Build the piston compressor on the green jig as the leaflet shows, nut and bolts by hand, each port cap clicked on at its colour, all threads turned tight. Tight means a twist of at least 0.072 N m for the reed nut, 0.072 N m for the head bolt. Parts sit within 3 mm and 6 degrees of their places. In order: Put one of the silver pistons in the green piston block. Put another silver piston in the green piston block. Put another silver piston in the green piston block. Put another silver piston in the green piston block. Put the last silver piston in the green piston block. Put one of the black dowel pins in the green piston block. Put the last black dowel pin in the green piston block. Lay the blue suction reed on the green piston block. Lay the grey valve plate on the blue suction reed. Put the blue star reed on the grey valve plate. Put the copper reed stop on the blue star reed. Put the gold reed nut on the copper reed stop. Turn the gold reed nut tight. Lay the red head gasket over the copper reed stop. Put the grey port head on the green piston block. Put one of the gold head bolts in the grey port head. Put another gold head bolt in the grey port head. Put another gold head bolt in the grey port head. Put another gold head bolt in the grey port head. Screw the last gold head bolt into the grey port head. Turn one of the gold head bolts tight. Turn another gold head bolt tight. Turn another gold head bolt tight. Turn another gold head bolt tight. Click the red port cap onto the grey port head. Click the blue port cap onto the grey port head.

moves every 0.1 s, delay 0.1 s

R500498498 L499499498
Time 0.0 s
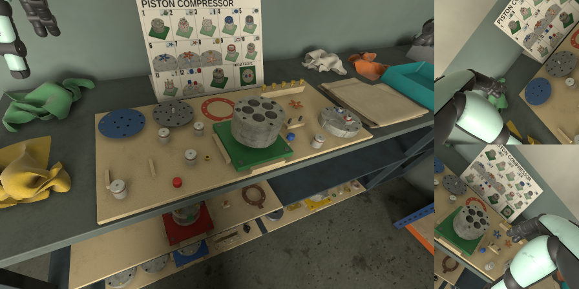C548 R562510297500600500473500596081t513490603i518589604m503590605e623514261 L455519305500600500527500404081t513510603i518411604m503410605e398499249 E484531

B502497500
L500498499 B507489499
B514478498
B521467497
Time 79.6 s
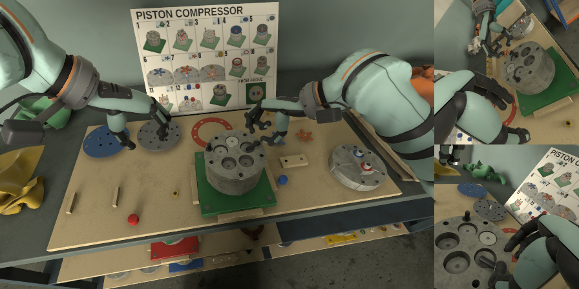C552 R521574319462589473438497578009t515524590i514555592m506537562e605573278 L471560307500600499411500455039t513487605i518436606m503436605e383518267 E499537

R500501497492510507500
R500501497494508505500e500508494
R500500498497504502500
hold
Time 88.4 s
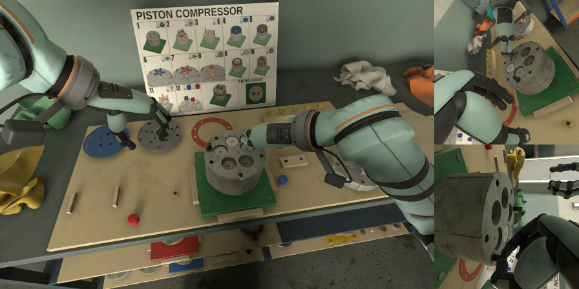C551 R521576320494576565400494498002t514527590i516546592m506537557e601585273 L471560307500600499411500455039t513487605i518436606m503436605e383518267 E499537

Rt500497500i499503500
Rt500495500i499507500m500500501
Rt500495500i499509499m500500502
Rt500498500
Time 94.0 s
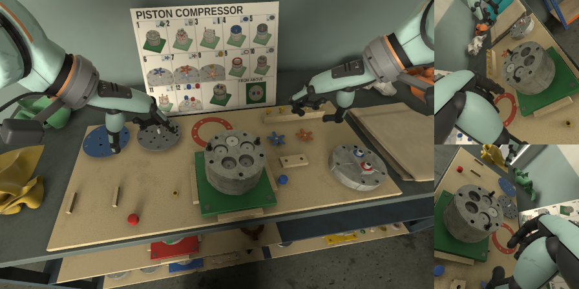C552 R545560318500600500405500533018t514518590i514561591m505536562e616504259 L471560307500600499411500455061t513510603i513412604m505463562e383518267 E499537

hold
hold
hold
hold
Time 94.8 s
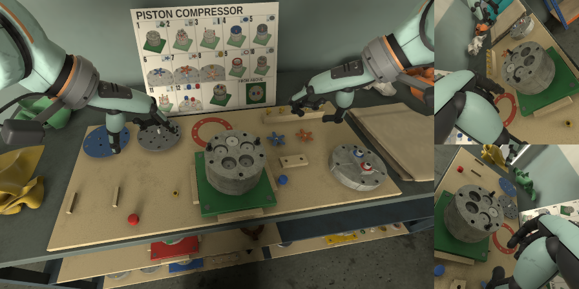C551 R545560318500600500405500533018t514518590i514561591m505536562e617506260 L471560307500600499411500455061t513510603i513412604m505463562e383519267 E499537

Re505518506
Re505521507
Re504521507
Re503520507
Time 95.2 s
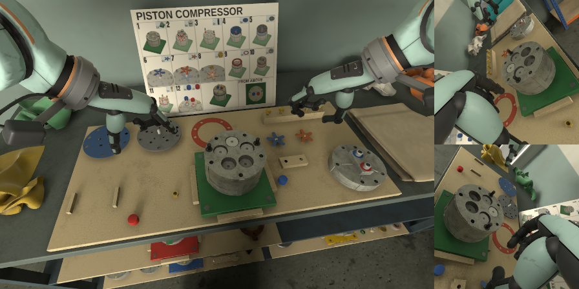C552 R545560318500600500406500533018t514518590i514561591m505536562e620517263 L471560307500600499411500455061t513510603i513412604m505463562e383519267 E499537

Re503521507 Lt500498501
R492500501500501500500t501506500i501494500e498516512 L493502503500501500500t500491500i500506502
R480504503500502501500t500511500i501489500e492510518 L483508510500503499500t500486495i500511497
R467507505501504501500t500502500i500499500 L473514518501505498500t500485489i500512494
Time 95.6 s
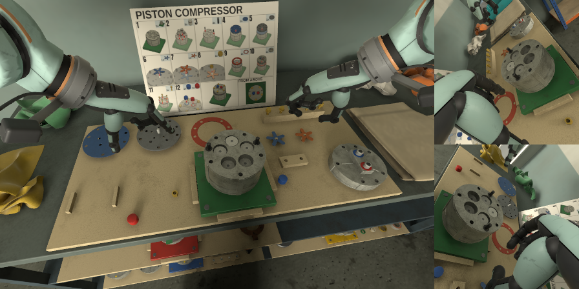C552 R542561319500600500406500534014t514520590i514558591m505536562e620523265 L468561308500600499410500456053t512505604i513415605m505463562e382519267 E499537

R457510506501505501500t500503499i500498499m500500498 L464520524501506498500t500488488i500511488
R452511508501506501500t500499500i500496500m500500501 L460522527501507498500t500489491i500509489
R451512509501506502500t500501500i500496500 L460521527501507498500t501489496i501510493
R451512508501506502500t500502501i500496501 L460521526501507498500t501491498i501510497
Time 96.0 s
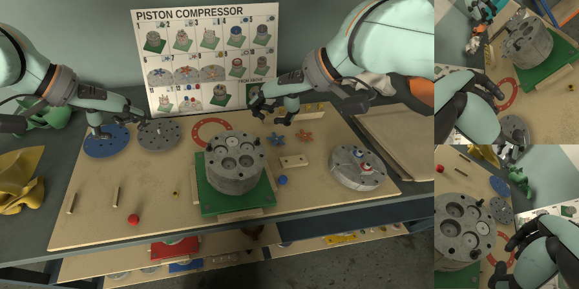C552 R521567323498600500409498542007t514524590i515552592m505536562e609526281 L451572321504600500406504466026t513486591i513433592m505463562e377528262 E499537

R452511507502506502500t500504500i500498500 L461521526501508499500t502490499i501509499
R451511507502506502500 L461522526501508499500t501491500i501511500
R451511508502506502500t500499500 L461522527501507498500t501494500i502511500
R451512508502507502500t501500499i501497499m500501499 L461521527501507498500i501505500e508517516
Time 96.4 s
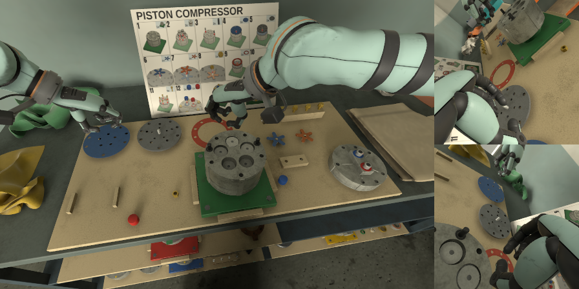C552 R502572327496600502413496549003t514528590i515551592m505536563e596527291 L435581332507600500403507476011t514477591i514444592m505463562e377533263 E499537

R452512508502507502500t501500500i500499500m500501500 L461521527502507499500t500496500i500505500e511519519
R453512508502506502500t500501500i500499500 L462520527502507499500t499504499i500503499e516527524
R453513508502506502500t500503499i500497499m500500499 L463519527501507499500t500498497i501509496m500500498e524533530
R454514508502506502500t500501500i500499500m500499500 L468518523501506500500t500499500i500501500m500500501e528529530
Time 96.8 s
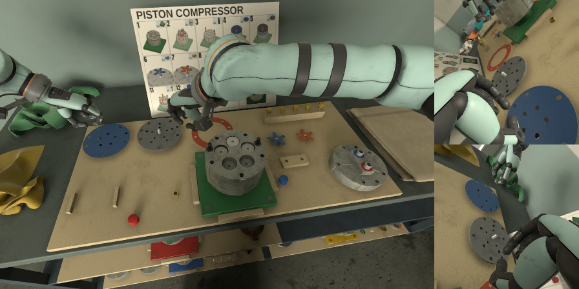C552 R480578331494600503418494558003t515527590i515549592m505537562e577530299 L418590345512599500401512487006t514475590i515450591m505463562e381543270 E499537

R454516508502506502500t500501500i500501500 L476515517501504500500m500500501e529520528
R455518508503506502500t500500501m500500501 L487507509501503501500t500498501e523510520
R456519507503506501500 L497500502t500498499i500502499m500500499e512503510
R457520506502507501500 Lt501493496i502508496m500500497
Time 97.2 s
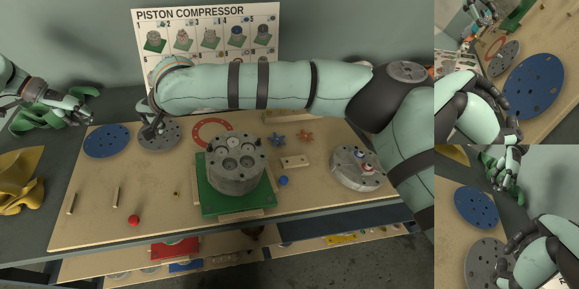C552 R460586335493600505424491565002t515529590i515549591m505536562e556536301 L408597351513599500401513494003t514473590i515451592m505463562e391552280 E499537

R458520506502507502500 Lt500499500i500499500m500500501
R464517506503505502500 Lm500500501
R473513505503504501500
R484507503
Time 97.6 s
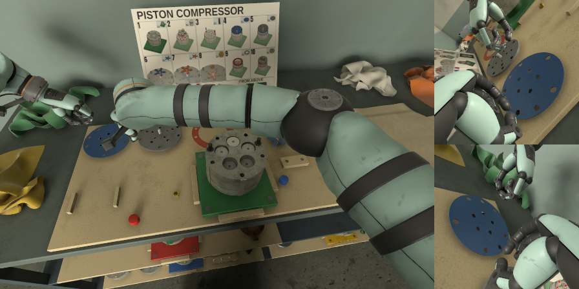C552 R441596339492599507431489571002t515529591i515550591m505536563e532544297 L409596351512599501401512494001t515471590i515451591m505463562e392552281 E499537

L502498498
hold
R502498499
hold
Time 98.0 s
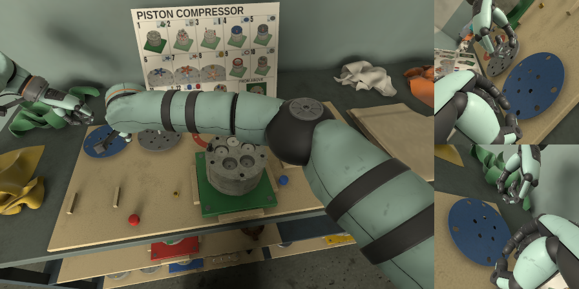C552 R439596339492599509431488572002t515529591i515550591m505536563e529545296 L408596351512599501401512494002t515471590i515450591m505463562e392552281 E499537

hold
hold
R502498499 L503497497
hold
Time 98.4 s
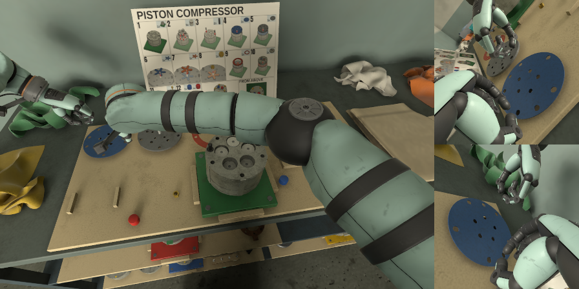C552 R439596339492599509431488571002t515529591i515550591m505536563e530545296 L409596351512599501401512494002t515471590i515450591m505463562e392552280 E499537

hold
R502498499
R504497499 L503498499
R505497499 L504497499
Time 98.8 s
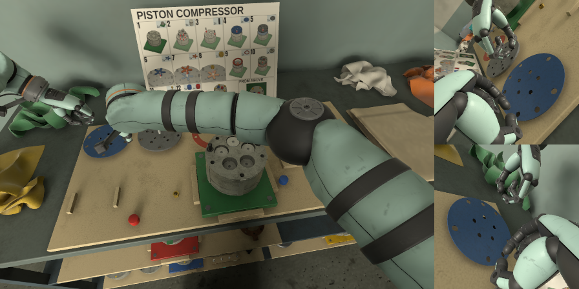C552 R440596340492599509431488571002t515529591i515550591m505536563e530545296 L409596351512599501401512494002t515471590i515450591m505463562e392552281 E499537

L504497499
R502498498
hold
hold
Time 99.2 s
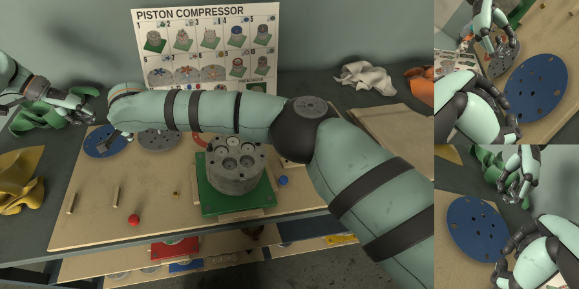C552 R440596340492599509431488571002t515529591i515550591m505536563e531545297 L410596351512599501401512494002t515471590i515450591m505463562e392552281 E499537

R500508499500500501500 L501509497e505512503
R498518500e492511496 L501519497e508519503
R498519500 L501519498e509517504
R500513499 L501513498e508513504
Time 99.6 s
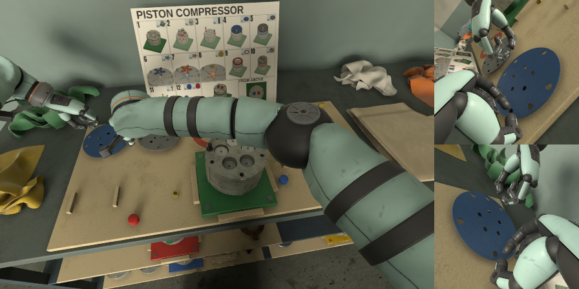C552 R439601340491599509431488571002t515529591i515550591m505536563e529547296 L410602351512599501401512494002t515471590i515450591m505463562e392556281 E499537

R499507498 L503506497e505509502
R498500500 L506500496500499500500e503506500
R497498500 L506498496e502505500
R497498499 L505499496e503504501
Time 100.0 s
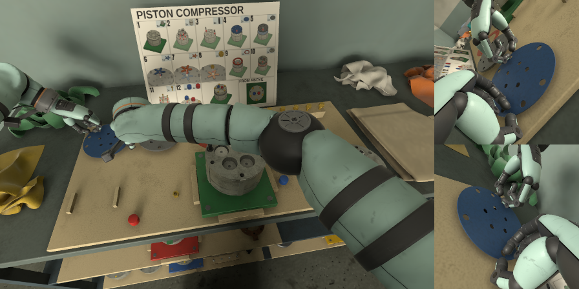C552 R438605340491599509431488571002t515528591i515550591m505536563e527549295 L411605351512599501401512493002t514471590i515450591m505463562e393560280 E499537

Le503503502
hold
R501497499t501503499 L502497498
R501494499 L502495499t502498500
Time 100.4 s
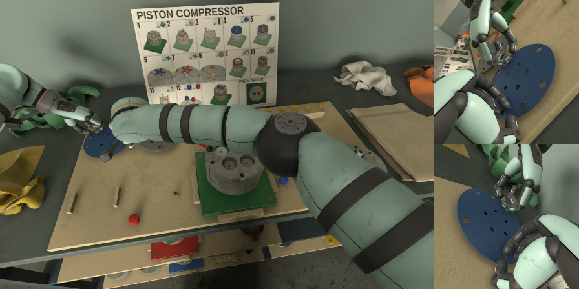C552 R437604340491599509431488571004t514527591i515550591m505536563e526549294 L411604350512599500401512493004t513473591i515450591m505463562e393561279 E499537

R501491499 L501491499t502497500
R502489499t501504498 L501489498
R502492498 L502492497t502496499
Rt501504498
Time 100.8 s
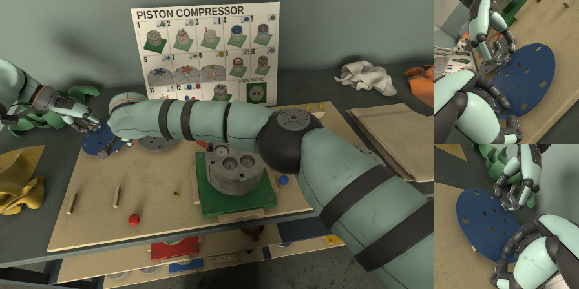C552 R438602341491599509431487571003t514528591i515550591m505536563e527548294 L411602350512599501401512493004t514473592i515450591m505463562e392560279 E499537

Lt502495498
Rt502504498 L502498499
Lt501495497
R501496498t502505498 L504496498t501495497
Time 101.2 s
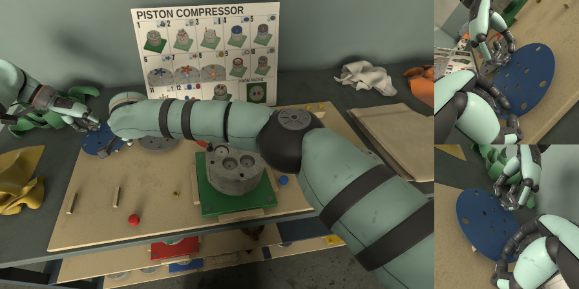C552 R438602341491599509431488571003t514528591i515550591m505536563e527548294 L411602350512599500401512493003t515473592i515450591m505463562e392560279 E499537

R506487496 L508487496
R513478494 L514478494t502494497
R523473491 L524473491
R531471488t502506498 L533471488
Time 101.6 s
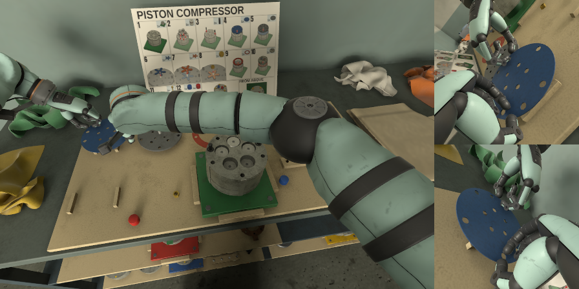C552 R442596339491599509431487571003t514528591i515550591m505536563e531545296 L415596349512599501401512493003t514472591i515450591m505463562e390559278 E499537

R535471487 L537470486t502494497
R535471486t502506497e536478507 L537471486
R535470486 L537471487t502493497
R535471487 L537471487
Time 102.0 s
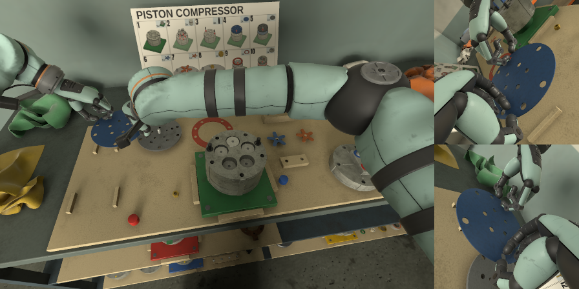C552 R456584334490599510431486571002t514528591i515550591m505536563e548535301 L430584344511599501401511493003t514472591i515450591m505463562e386555274 E499537

R536473487 L538472486
R538475486t503506497 L539475485
R540479485499501499500t503507497 L542479485t502493496
R541484485 L544484485500501499500
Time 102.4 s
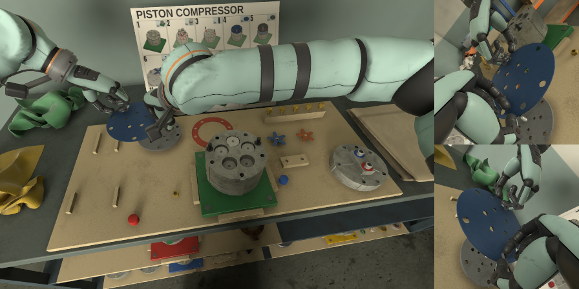C552 R473573328490599510431487571002t515528591i515550591m505536563e565527301 L446573338512599501401512493002t514471591i515450591m505463562e386551275 E499537

R542489485 L545489484
R542493484 L545494484
R543496484499501500500 L546496484500501499500
R543498484 L546498484
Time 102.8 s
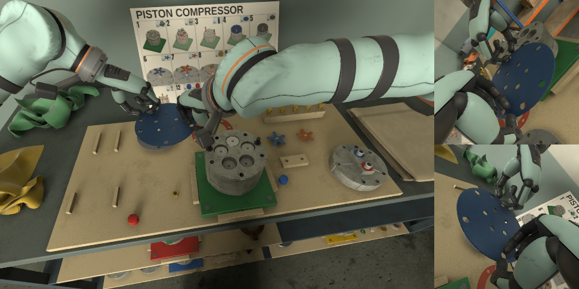C552 R493569321491599509432487572002t515529591i515550591m505536563e588523294 L467570331512599501401512494002t514472591i515450591m505463562e392551281 E499537

R543498484t502507496e539495478 L546498484t502493496
R543498484500501499500 L546498483500501500500i499500501e521498516
R543499483 L546498483
R541499484499501499500 L544498484t503492496
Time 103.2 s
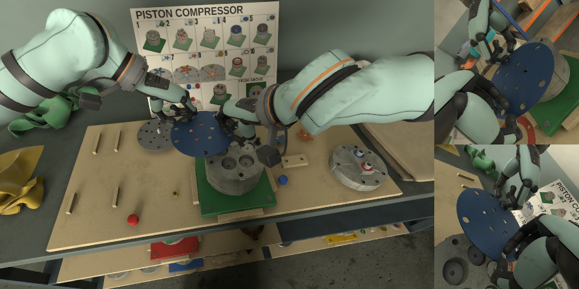C552 R512570314491599510433486573001t515529590i515550591m505536563e606521282 L486570324512599500401512495002t514472591i515451591m505463562e400551288 E499537

R535499486 L538498486
R526498489 L529498489500501499500
R513498494 L516499494
L505499497i500499501
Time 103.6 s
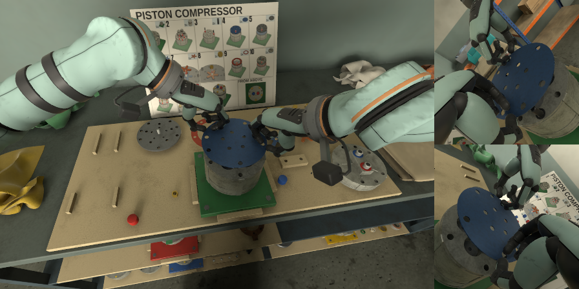C552 R524570310491599509433487573001t515529590i515550591m505536563e615521273 L498570320512599500401512496002t514472591i515451591m505463562e406551292 E499537

Li499499501
Li499498501
Ri499501501
R499499499 L502499498t503491495
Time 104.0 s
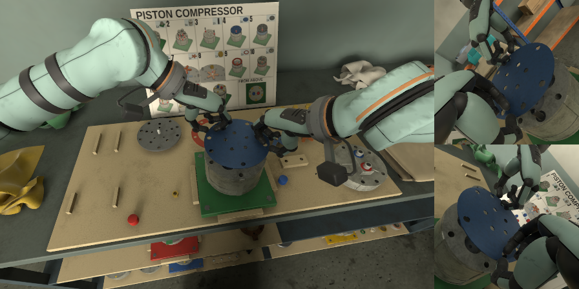C552 R524570310491599509433488573001t514529590i515550591m505536563e616521271 L498570320513599500401513496002t514472591i515451591m505463562e407551292 E499537

R499505499502500501500 L501503498502499501500
R498510499503499501500t503507497 L500507497503498501500
R498507499 L500506498
R498503499 L501504498
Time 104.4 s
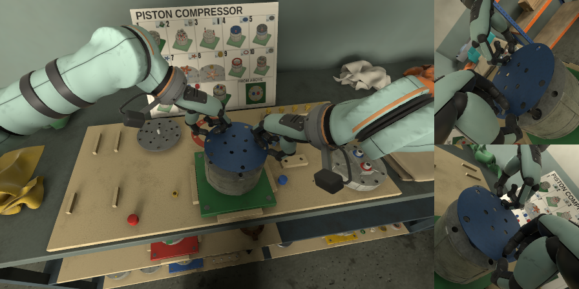C552 R524573310490599511433485572002t514529591i515550591m505536563e616523272 L498572320512599503401512495002t514471591i515450592m505463562e406552291 E499537

R498504499 L501504498501500501500
R498504499 L501504498
R498502499 L501502499500500500500
hold
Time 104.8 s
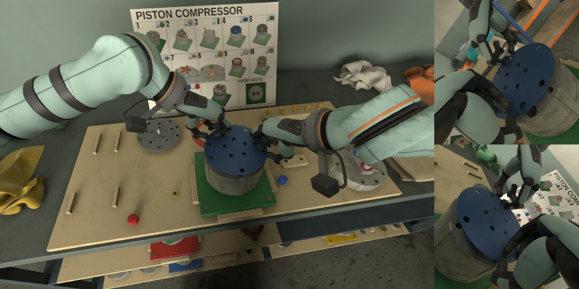C552 R524575310490599511433485572002t515529591i515550592m505536563e616524272 L498574320511599504401511495002t515471591i515450592m505463562e406553291 E499537

hold
hold
Re497494502 Lt503491495
Re495482499
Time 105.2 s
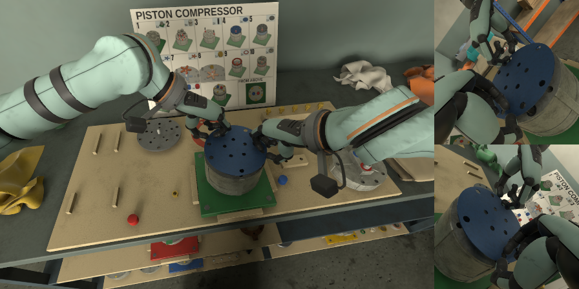C552 R524575310490599511433485572002t515529591i515550592m505536563e616524272 L498574320511599503401512495002t515471591i515450592m505463562e406553291 E499537

Re491474499
Rt502507496e491475499
Re488473499
Re488474499
